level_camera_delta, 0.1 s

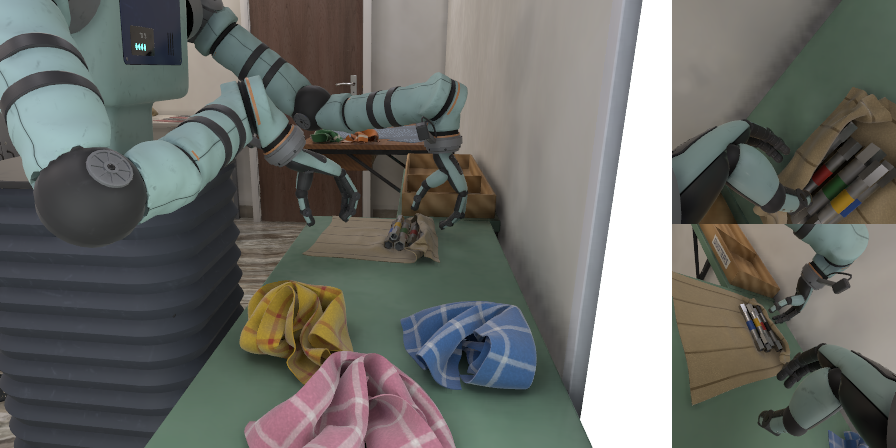R -17 215 752, 9 100 2, 96 -9 27, 39, tips 12 14 104, 18 65 105, 4 65 105. L 167 252 885, -51 85 11, -83 -53 17, 46, tips 12 -10 105, 18 -69 105, 3 -69 105. Base. Camera 297, 0 29 96, 100 1 0

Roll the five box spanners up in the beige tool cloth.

R500500500500500500499t500500500i500500500 L495496501500500503506t500504500i500496500m500496500 B500500500
